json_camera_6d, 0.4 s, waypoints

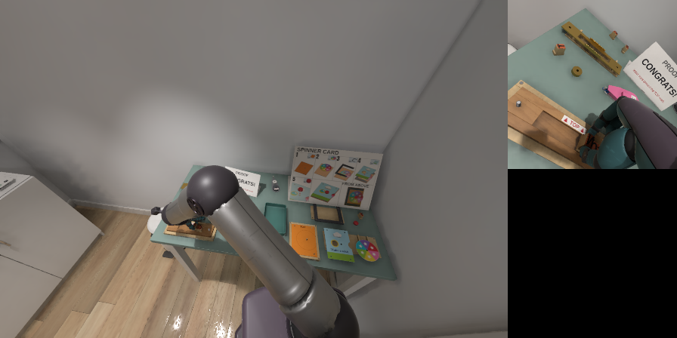R -272 258 822, -2 82 57, 18 -56 81, 7, tips 16 31 124, 15 61 126, 7 45 63, -10 43 56, -22 42 51. Base. Head -2 44. Camera 810, 0 -72 -70
{"arm": {"position": [-0.272, 0.258, 0.822], "rotation": [-0.984, -0.115, 0.138, 0.179, -0.559, 0.810], "gripper": 0.007, "thumb": [0.016, 0.031, 0.124], "index": [0.015, 0.061, 0.126], "middle": [0.007, 0.045, 0.063], "ring": [-0.010, 0.043, 0.056], "little": [-0.022, 0.042, 0.051]}, "base": [0.000, 0.000, 0.000], "head": [-0.039, 0.770]}

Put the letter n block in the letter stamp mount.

{"arm": {"position": [-0.272, 0.261, 0.827], "rotation": [-0.983, -0.118, 0.138, 0.181, -0.612, 0.770], "gripper": 0.000, "thumb": [0.017, 0.043, 0.121], "index": [0.018, 0.049, 0.122], "middle": [0.007, 0.044, 0.063], "ring": [-0.010, 0.043, 0.056], "little": [-0.022, 0.042, 0.051]}, "base": [0.000, 0.000, 0.000], "head": [-0.039, 0.770]}
